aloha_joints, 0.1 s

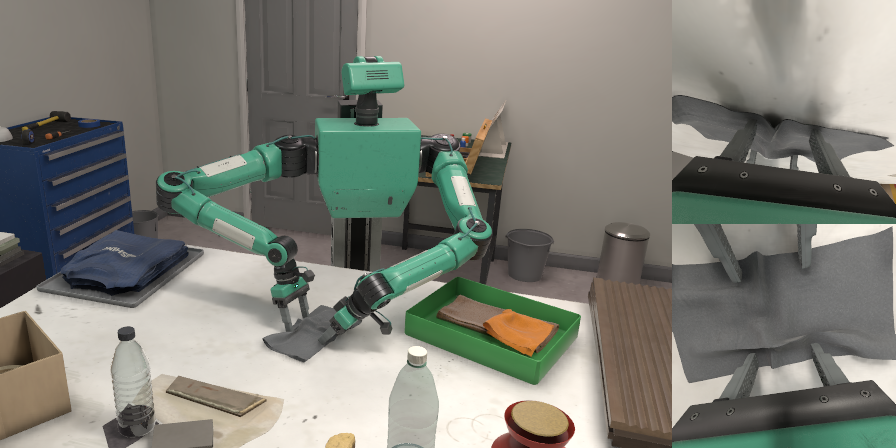R joints 78 60 -103 119 -110 59 12, 498 -244 815, 16 20 -97, 78 -62 0, 69. L joints 68 3 -85 62 -73 72 -77, 570 -156 818, -38 -49 -79, 79 -62 0, 69. Torso joints 620. Base. Camera 2039 -301 1687, -93 10 -35, 10 100 2
[1.195, 0.051, -1.485, 1.077, -1.280, 1.249, -1.351, 0.63, 1.369, 1.047, -1.797, 2.075, -1.918, 1.023, 0.207, 0.63, 0.620, 0.000, 0.000, 0.000]

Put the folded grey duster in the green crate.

[1.193, 0.051, -1.490, 1.080, -1.290, 1.241, -1.351, 0.57, 1.363, 1.047, -1.799, 2.073, -1.923, 1.016, 0.207, 0.57, 0.619, 0.000, 0.000, 0.000]
